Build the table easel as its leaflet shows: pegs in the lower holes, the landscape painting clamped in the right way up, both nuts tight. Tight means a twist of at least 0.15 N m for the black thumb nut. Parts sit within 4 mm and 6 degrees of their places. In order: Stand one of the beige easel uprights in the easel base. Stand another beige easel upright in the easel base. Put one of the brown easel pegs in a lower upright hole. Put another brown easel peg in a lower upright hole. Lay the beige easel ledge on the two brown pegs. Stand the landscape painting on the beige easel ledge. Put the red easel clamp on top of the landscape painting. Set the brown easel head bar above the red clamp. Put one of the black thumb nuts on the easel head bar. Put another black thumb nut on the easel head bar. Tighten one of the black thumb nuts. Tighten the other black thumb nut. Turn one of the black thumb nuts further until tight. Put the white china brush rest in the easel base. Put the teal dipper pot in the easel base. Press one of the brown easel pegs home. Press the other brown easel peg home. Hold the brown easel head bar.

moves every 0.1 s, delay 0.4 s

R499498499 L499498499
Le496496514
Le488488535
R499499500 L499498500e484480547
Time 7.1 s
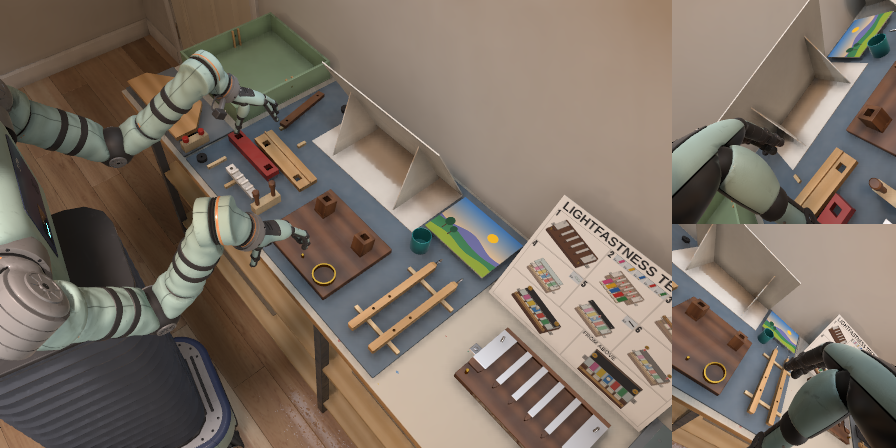C554 R475721393500600500589500546081t513490603i518589604m503590605e417738372 L455734492500600500412500453080t513510603i518411604m503410605e376733472

Le485472549
L499498500e486466547
Le489460543
Le491456539
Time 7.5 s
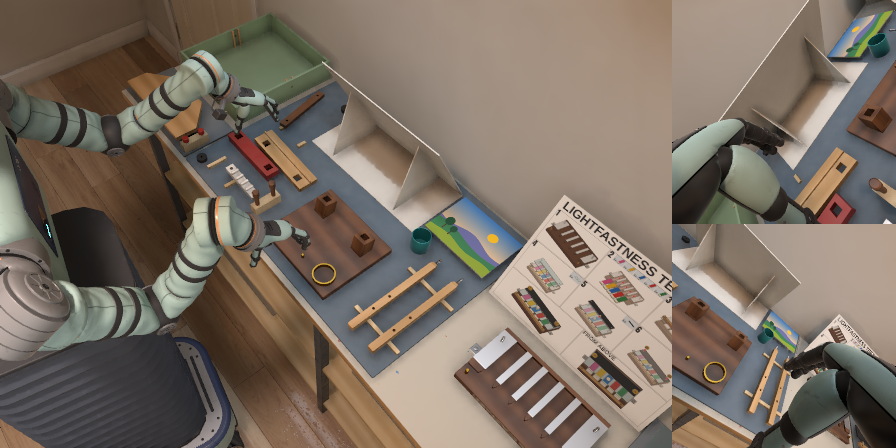C554 R475721394500600500589500546081t513490603i518589604m503590605e417738372 L455734492500600501412500453080t513510603i518411604m503410605e372729484

Le494454533
Le497452527
Le500451521
L500497499e502451515
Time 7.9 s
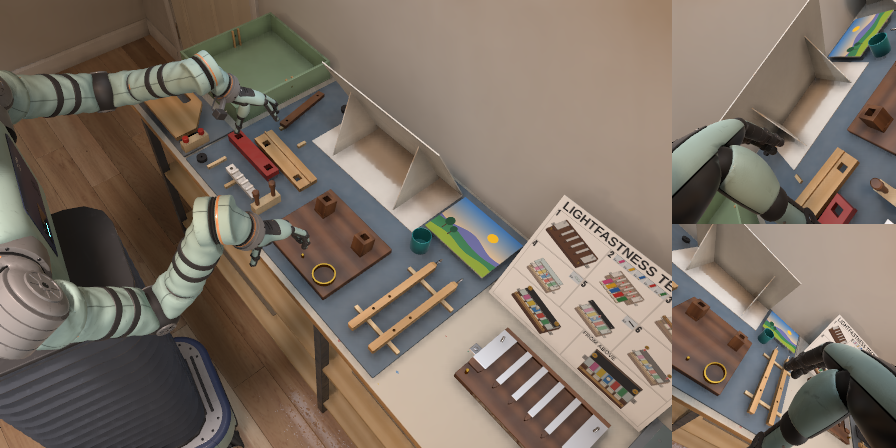C554 R475721394500600500589500546081t513490603i518589604m503590605e417738371 L455734492500600501412500453080t513510603i518411604m503410605e367712503

L499497499e502462509
Le500482504
L499498499500500500500
hold
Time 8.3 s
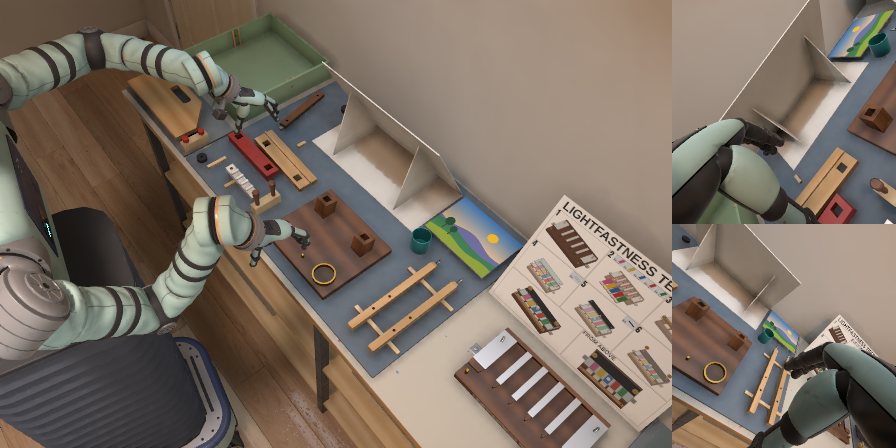C554 R475721394500600500589500546081t513490603i518589604m503590605e417738372 L455734492500600501412500453080t513510603i518411604m503410605e367691513

hold
hold
hold
hold
hold
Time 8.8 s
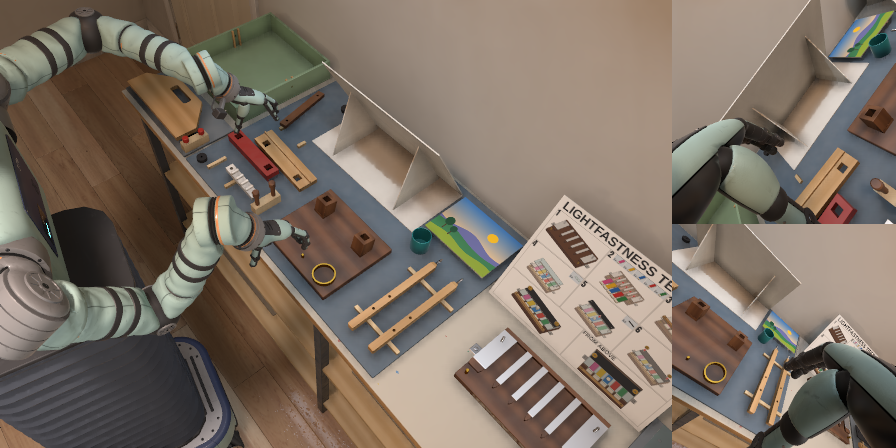C554 R475721394500600500589500546081t513490603i518589604m503590605e417738372 L455734492500600500412500453080t513510603i518411604m503410605e367686514

hold
R505498492e507501493 L499484499t500495501i500505501m500505500
R512499484e515501484 L499469499t500490501i500510501m500511500
R523499473e525501472 L500464498t500489501i500512501m500512500
R532499461e534500457 L500467498t500488500i500512500m500512500
R538499454e539497436 L500479498t500489500i500511500m500512500
R540499452e537491421 Lt500489500i500511500m500512500
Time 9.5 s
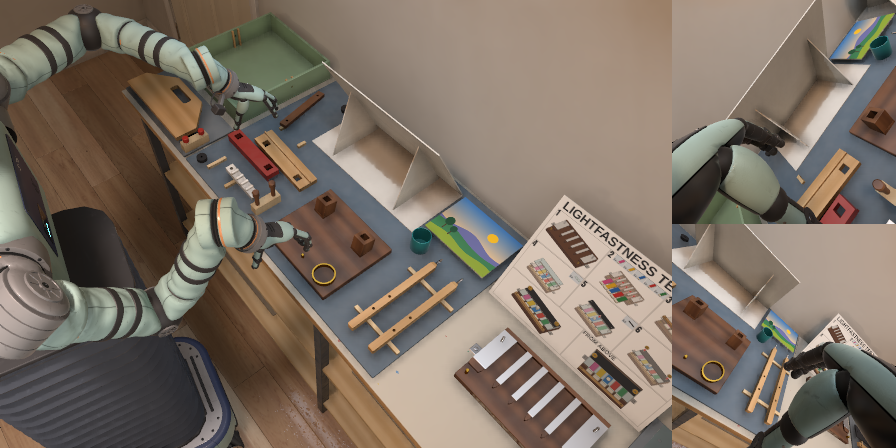C554 R477721391500600500589500546081t513490603i518589604m503590605e420738369 L455728493500600500412500453076t513505604i518417605m504416605e367683514

R540498452e528485427 Lt500495500i500502500m500501500
R539498452e519485452 Lt501481498i500510499m500505499
R539498453e514486474 Lt500497500i500504500m500504500
R539498454e514485482 Lt500499500i500503500m500502500
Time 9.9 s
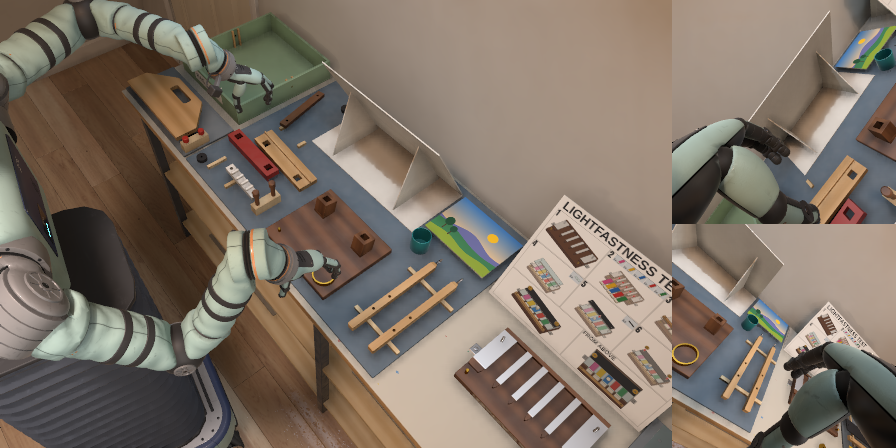C554 R494722372499600500589501546081t513490603i518589604m503590605e436736343 L455719492500600500412500453048t513492605i518431606m504431605e367678514

R540498454e515482484 Lm500502500
R539499455e516480485
R535499459e515480487
R529499465e513481490
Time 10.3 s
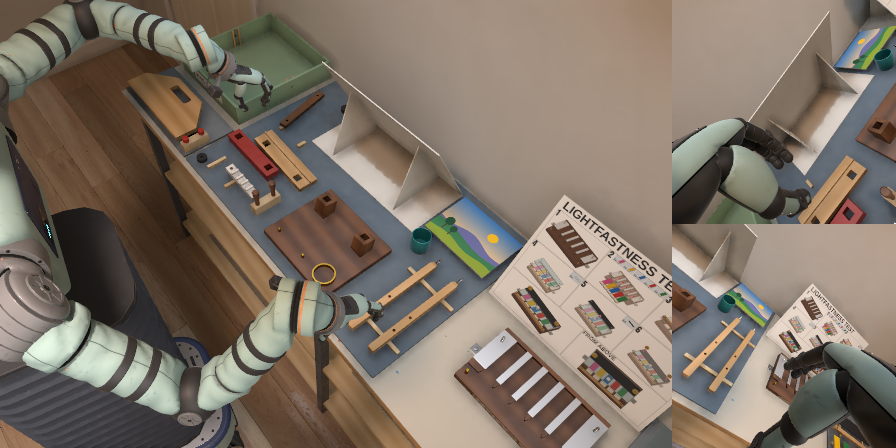C554 R512721351499600501588501547081t513490603i518589604m503590605e444729327 L455719492500600500412500453034t513483604i518437605m504435605e367678514

R520499476
R511498486
R504499494
hold
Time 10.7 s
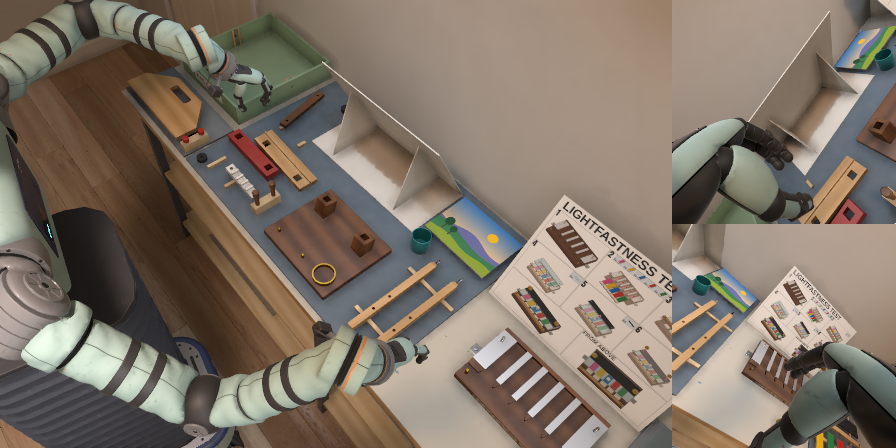C554 R528721333499600501588501547081t513490603i518589604m503590605e450720321 L455719492500600500412500453036t513485605i518437605m504436605e367678514

hold
hold
hold
hold
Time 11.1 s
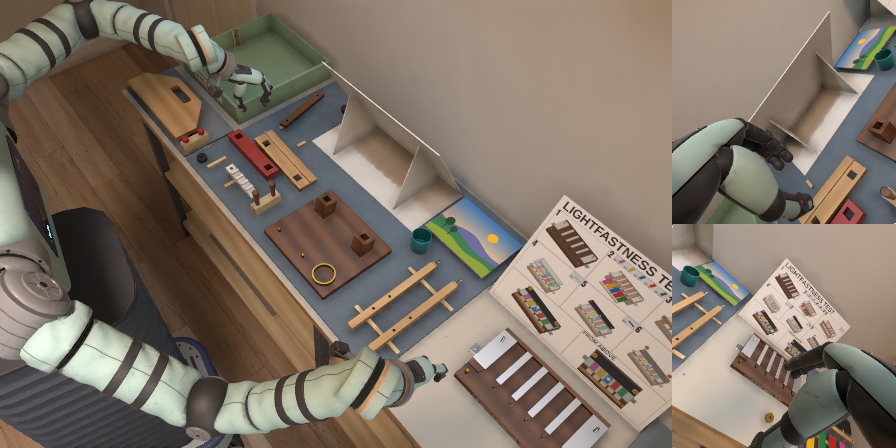C554 R531721329500600501589500546081t513490603i518589604m503590605e452718320 L455719492500600500412500453036t513485605i518437605m504436605e367678514

R497497500 L498498500
L497497500
hold
hold
hold
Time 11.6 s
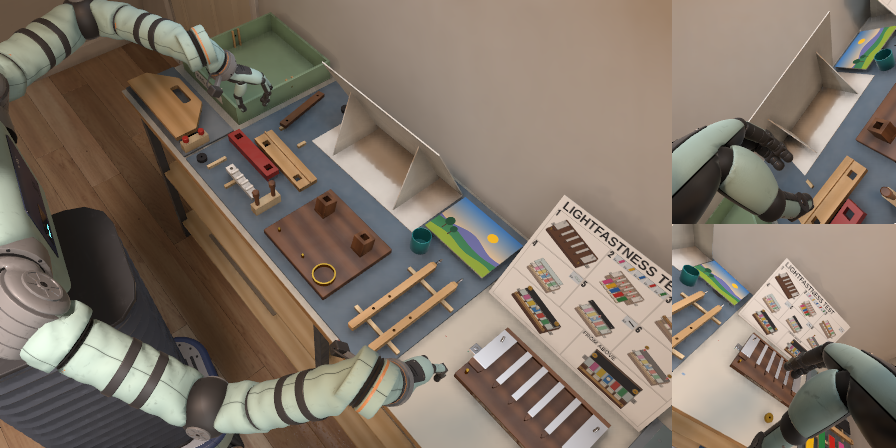C554 R531721330500600500589500546081t513490603i518589604m503590605e451718320 L455719492500600500412500453036t513485605i518437605m504436605e367678514

B500498502
B502492507
B505483514
R501500498 B507473522
B509463529
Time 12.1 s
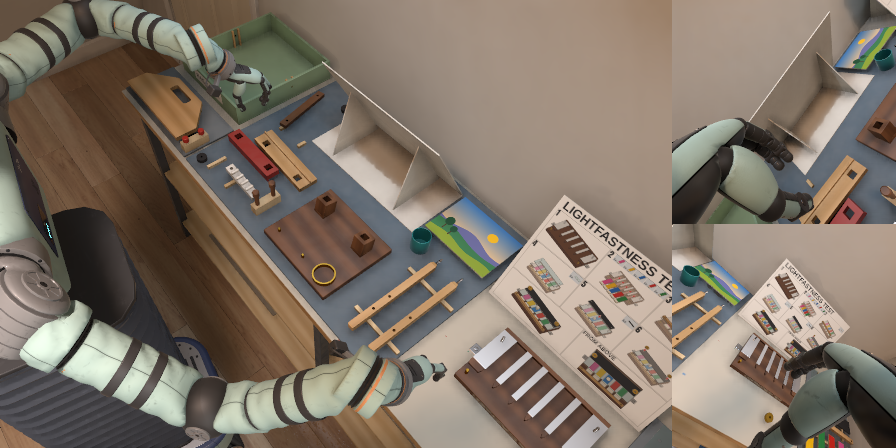C554 R531721330500600500588500547081t513490603i518589604m503590605e452718320 L455719492500600500412500453036t513485605i518437605m504436605e367678514

B512455536
B514449542
B516444546
B517440550
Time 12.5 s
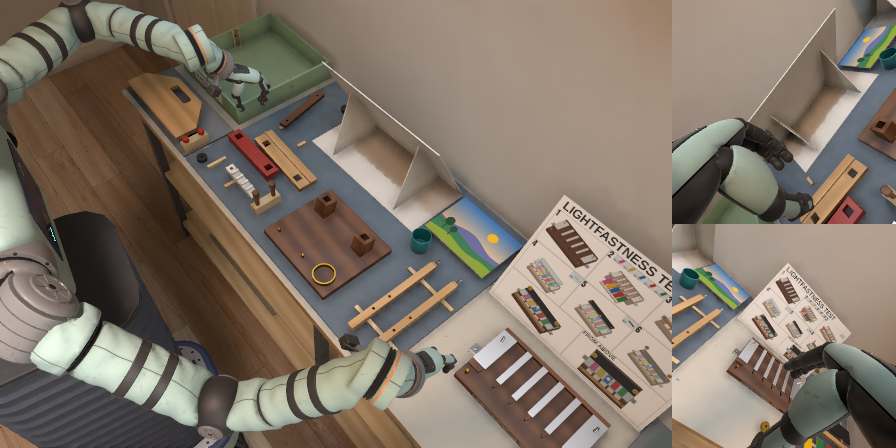C554 R542721333500600500585500552081t513490603i518589604m503590605e464718317 L455719491500600500415500447036t513485605i518437605m504436605e367678506

B518437552
B518436553
B518436552
B517438551
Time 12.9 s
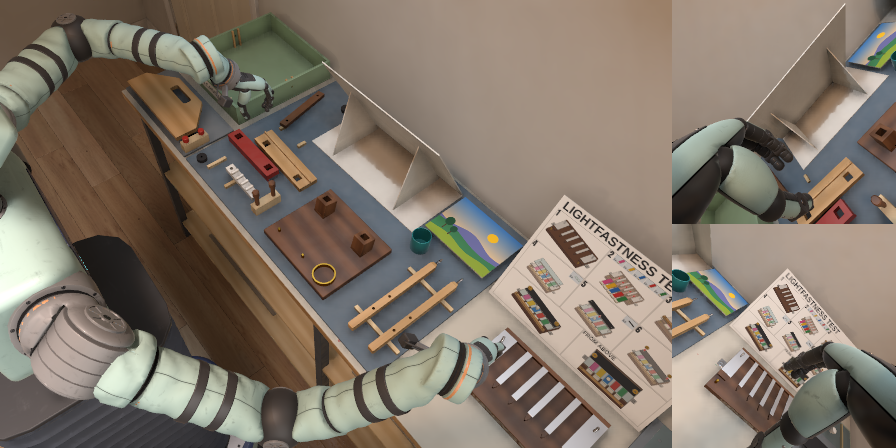C554 R563721339500600500578500562081t513490603i518589604m503590605e491718315 L458719485500600500422500438036t513485605i518437605m504436605e368678488

B516442548
B515447544
L496499502 B513453539
B510460532
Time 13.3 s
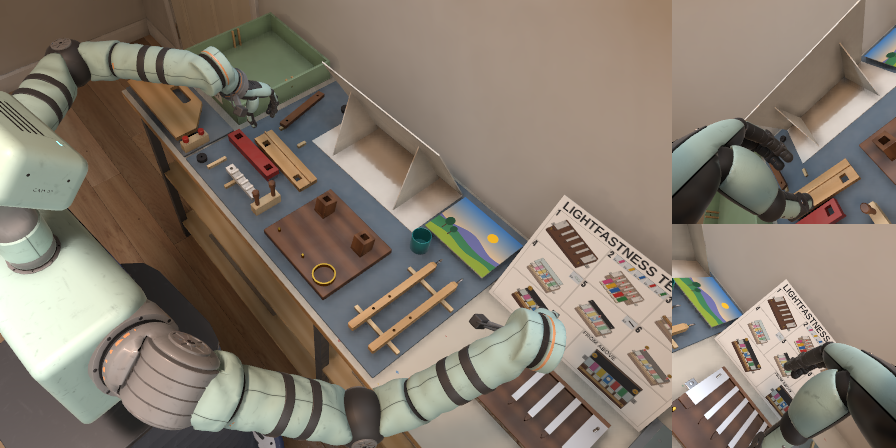C554 R589721352500600500567500574081t513490603i518589604m503590605e522718317 L463719479500600500433500426036t513485605i518437605m504436605e373678468

B508469525
B506479518
B503488510
hold
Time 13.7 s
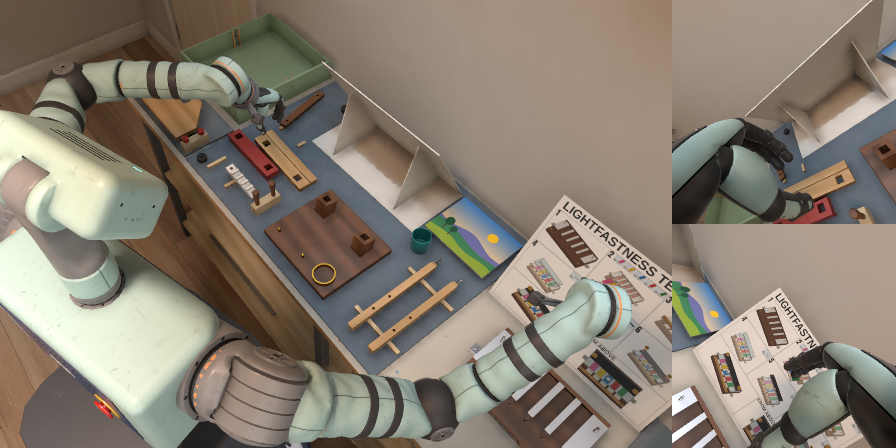C554 R609722366500600500557500582081t513490603i518589604m503590605e544718321 L467719475500600500443500418036t513485605i518437605m504436605e378678453

hold
hold
hold
hold
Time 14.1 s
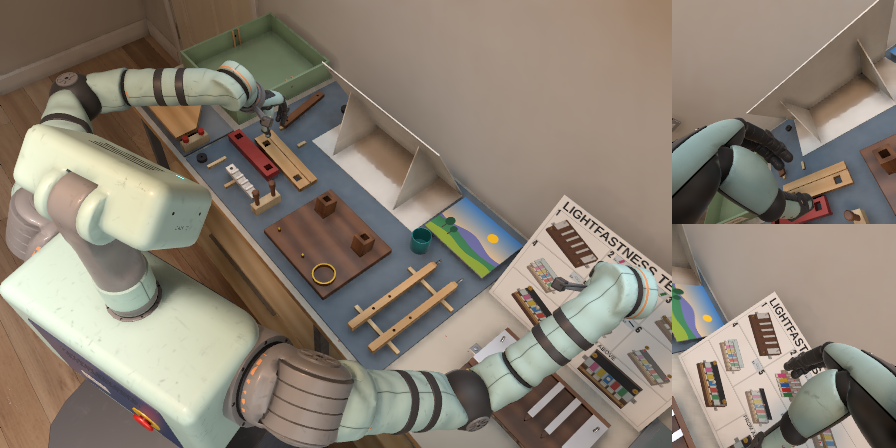C554 R615722372500600500553500585081t513490603i518589604m503590605e551718323 L468719474500600500447500415036t513485605i518437605m504436605e380678449

L501499499
R500502499e502502496 L500502499
R498506500e504506491 L498507499e501510501
R497512500e506512488 L497513500e501517502
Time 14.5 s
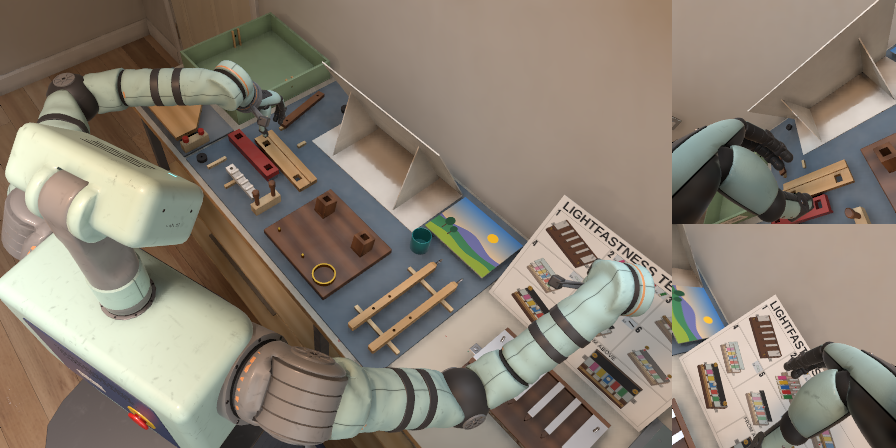C554 R614721372500600500553500585081t513490603i518589604m503590605e551718323 L467719474500600500447500415036t513485605i518437605m504436605e380678449

R498518499e506517487 L498519500e501522503
R499524500e506520487 L499524500e502525503
R500525500e505520487 L500525500e501526503
R500521499500500500500e505518490 L500522499e501524503
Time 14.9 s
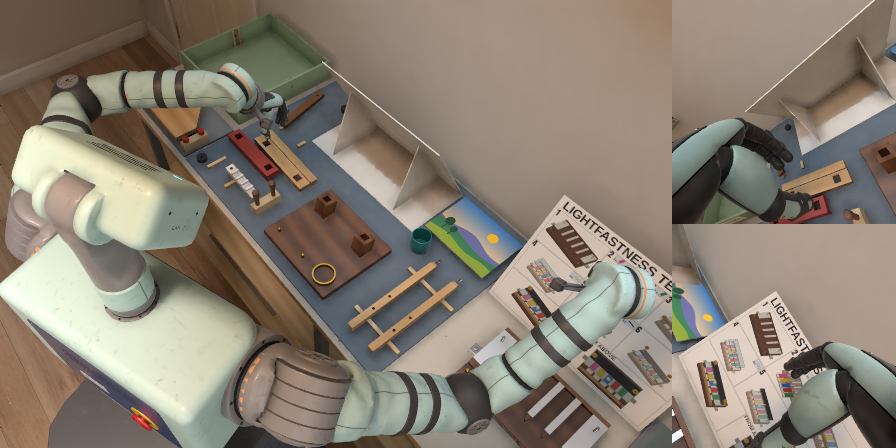C554 R615725372500600500553500585081t513490603i518589604m503590605e552721319 L468722474500600500447500415036t513485605i518437605m504436605e380682450

R499517499e506516493 L499517499e501520504
R498516499e506516493 L498516499499500500500e501520504
R498518499e505517492 L498519500e501522504
R499519500e505516492 L499519500500500500500e501522504
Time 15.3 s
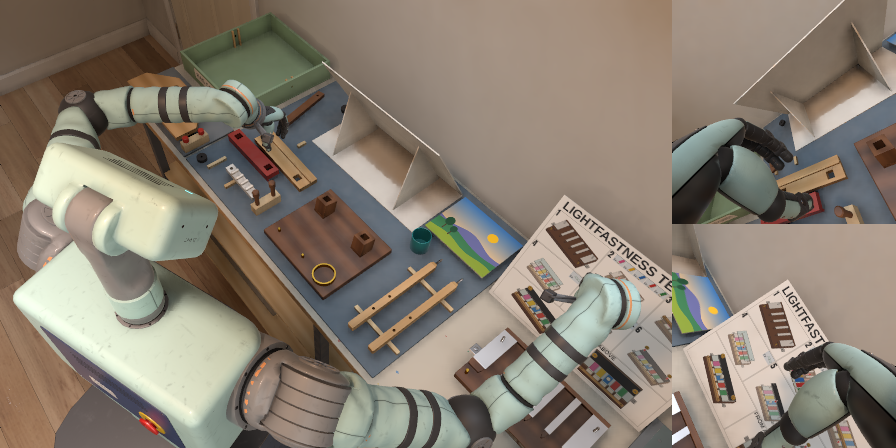C554 R615736372500600500553500585081t513490603i518589604m503590605e554730314 L468733474500600500447500415036t513485605i518437605m504436605e380693451

R499517500e506515493 L499517500e501520504
R499517499e506515493 L499517499e501520505
R499518499e506515492 L499519499e501522505
R499517499e506514491 L499518499e501521505
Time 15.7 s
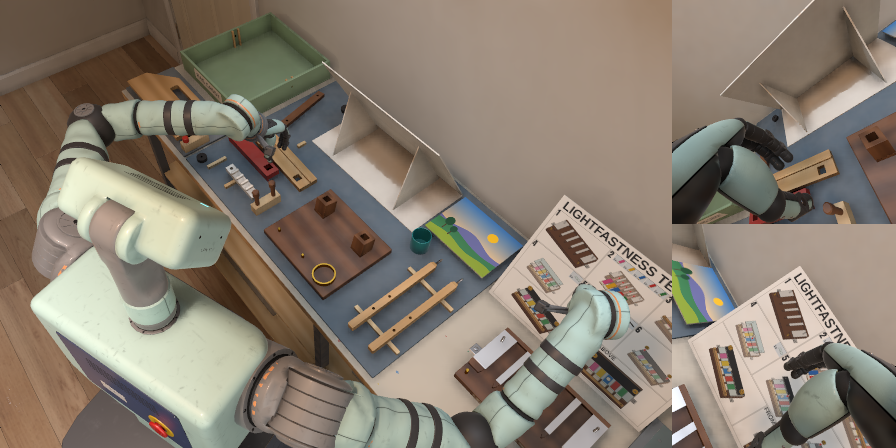C554 R615745372500600500553500585081t513490603i518589604m503590605e557737310 L468743474500600499447499415036t513485605i518437605m504436605e380702453

R498517499e506513491 L498518500e501520505
R498517499e506511490 L498518500e501521505
R498516499e507509489 L499517499e502520506
R499515499e508507488 L499514499e502519506
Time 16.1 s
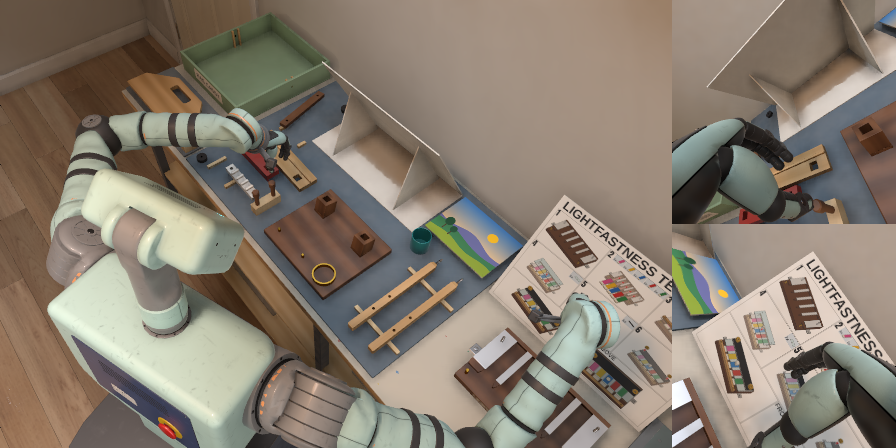C554 R615754372500600500553500585081t513490603i518589604m503590605e559744305 L468752474500600500447499415036t513485605i518437605m504436605e380711455

R499510499e508503489 L498510499e501517506
R499503499e506495489 L498504499501500500500e501509504
R498498499501500500500e503491492 L499499499
hold
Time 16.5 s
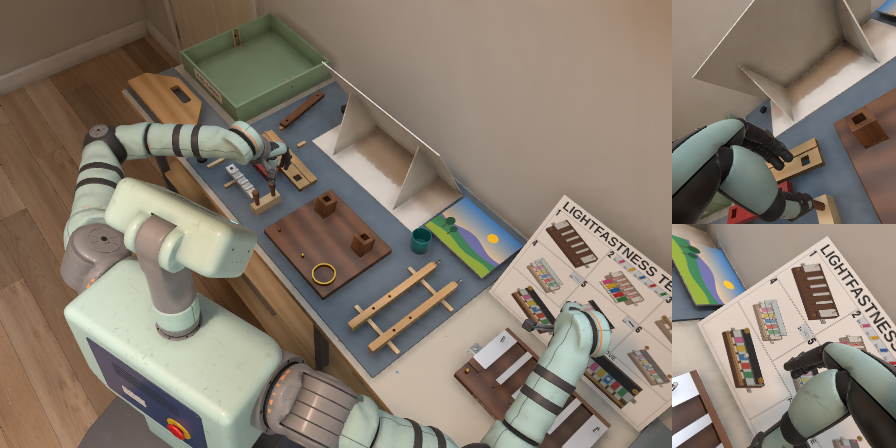C554 R615762372500600500553500585081t513490603i518589604m503590605e562748300 L468760474500600500447499415036t513485605i518437605m504436605e380720457

hold
hold
L499500500
R497497503500501501500t500505501i500495501m500495500
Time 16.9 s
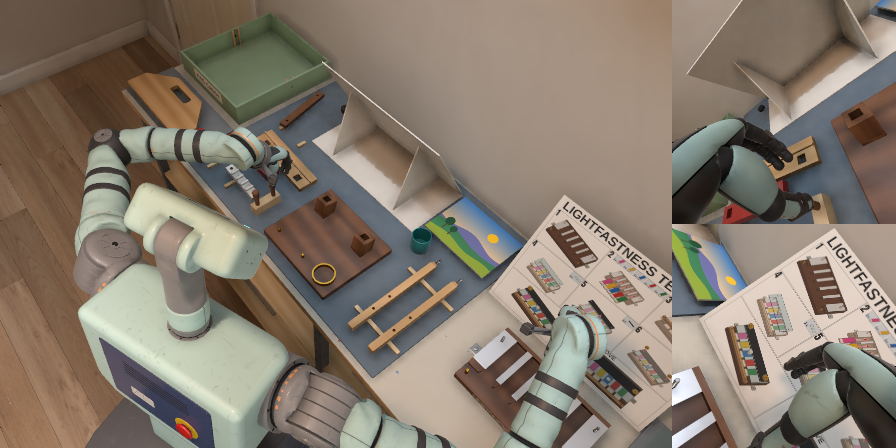C554 R615763372500600501553499585081t513490603i518589604m503590605e563746296 L468760474500600501447500415036t513485605i518437605m504436605e380721458

R493493508501504503500t500510501i500490501m500489500
R486485517501509506500t500511501i500488501m500488500
R478477529502515509500t500512500i500488500m500488500
R473470538503519512500t500512500i500489500m500488500
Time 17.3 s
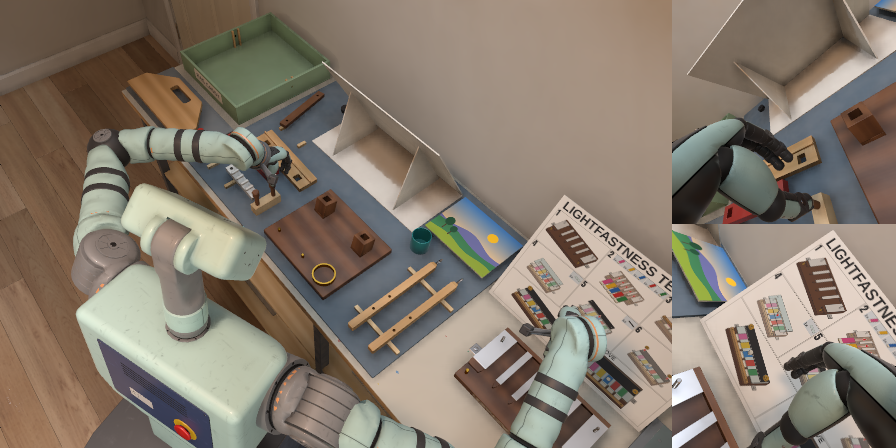C554 R614763372499600501554500584081t513491604i518588605m503589605e564746296 L468761474499600500447500415036t513485605i518437605m504436605e380721458

R469467541504521514500t500512500i500489500m500488500
R468466542504522514500t500504500i500498500m500499500e511477536
R468466543504522514500t501517498i500490499m500495499e509479542
R468466543504521514500t500502500i500496500m500496500e506479543
